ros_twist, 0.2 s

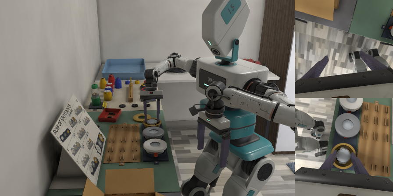R 312 -298 63, 15 34 -93, 92 -39 0, 58. L 348 289 169, 0 0 -100, 0 -100 0, 128. Base. Camera 980 1077 778, -39 -85 -36, -90 43 -1

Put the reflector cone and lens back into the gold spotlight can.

right_twist: {linear: {x: 0.000, y: 0.000, z: -0.009}, angular: {x: 0.00, y: 0.00, z: 0.00}}
right_gripper: {position: 0.053}
left_twist: {linear: {x: 0.000, y: 0.000, z: 0.000}, angular: {x: 0.00, y: 0.00, z: 0.00}}
left_gripper: {position: 0.128}
cmd_vel: {linear: {x: 0.000, y: 0.000}, angular: {z: 0.00}}
